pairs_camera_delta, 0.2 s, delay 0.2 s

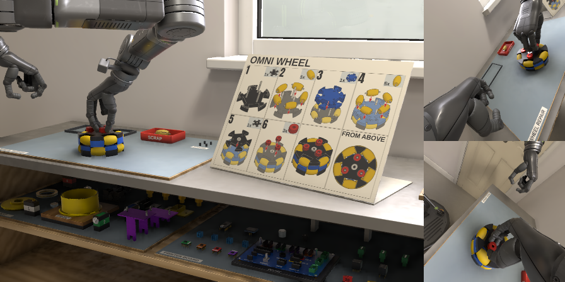R -281 -36 1433, 1 97 22, -86 -11 49, 13, tips 15 32 124, 23 61 125, 6 61 124, -10 43 56, -22 42 51. L -512 -113 1530, 0 98 22, -85 12 -51, 14, tips 17 -27 106, 17 -67 108, 6 -44 74, -10 -40 66, -21 -39 60. Base. Camera 361, -1 -98 -22

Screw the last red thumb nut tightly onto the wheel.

R: position x=+0 y=+1 z=+0 rotation rx=-0.2 ry=+2.6 rz=+0.4 grip=-13 thumb thumb_x=+1 thumb_y=+6 thumb_z=-2 index index_x=+0 index_y=-4 index_z=-1 middle middle_x=+0 middle_y=-2 middle_z=-1 ring ring_x=+0 ring_y=-1 ring_z=+0 little little_x=+0 little_y=+0 little_z=+0 | L: position x=+0 y=+0 z=+0 grip=-1 thumb thumb_x=+0 thumb_y=+0 thumb_z=+0 index index_x=+0 index_y=+0 index_z=+0 middle middle_x=+0 middle_y=+0 middle_z=+0 ring ring_x=+0 ring_y=+0 ring_z=+0 little little_x=+0 little_y=+0 little_z=+0 | base forward=+0 left=+0 turn_left=+0.0
